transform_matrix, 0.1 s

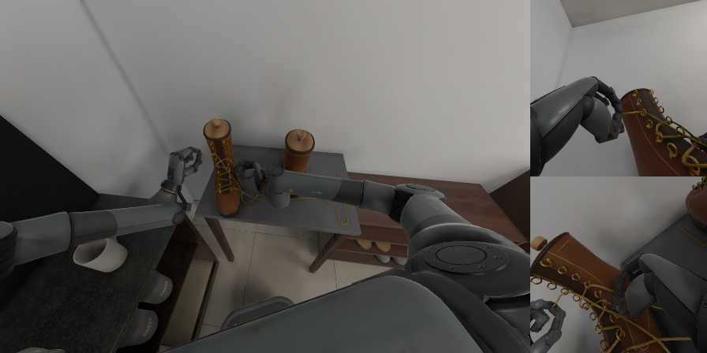R 617 -34 114, 47 87 -12, 85 -49 -20, 0, tips 17 39 108, 24 51 109, 6 44 68, -13 41 60. L 647 78 196, 65 -76 -10, -18 -3 -98, 0, tips 17 -40 108, 24 -51 110, 6 -45 65, -13 -42 58. Base. Camera 125 -20 629, 62 -17 -76, -27 -96 0
right matrix: 0.232 0.852 0.469 0.617 0.012 -0.485 0.874 -0.034 0.973 -0.197 -0.123 0.114; gripper: 0.000; thumb: 0.017 0.039 0.108; index: 0.024 0.051 0.109; middle: 0.006 0.044 0.068; ring: -0.013 0.041 0.060
left matrix: -0.741 -0.183 0.646 0.647 -0.652 -0.030 -0.758 0.078 0.158 -0.983 -0.097 0.196; gripper: 0.000; thumb: 0.017 -0.040 0.108; index: 0.024 -0.051 0.110; middle: 0.006 -0.045 0.065; ring: -0.013 -0.042 0.058
base: 0.000 0.000 0.000

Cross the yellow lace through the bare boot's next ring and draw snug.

right matrix: 0.231 0.853 0.469 0.603 0.011 -0.484 0.875 -0.030 0.973 -0.197 -0.121 0.125; thumb: 0.017 0.042 0.106; index: 0.024 0.047 0.107; middle: 0.006 0.044 0.067; ring: -0.013 0.042 0.059
left matrix: -0.748 -0.135 0.650 0.646 -0.657 0.008 -0.754 0.081 0.097 -0.991 -0.095 0.210; thumb: 0.018 -0.045 0.106; index: 0.023 -0.047 0.107; middle: 0.006 -0.044 0.065; ring: -0.013 -0.041 0.059
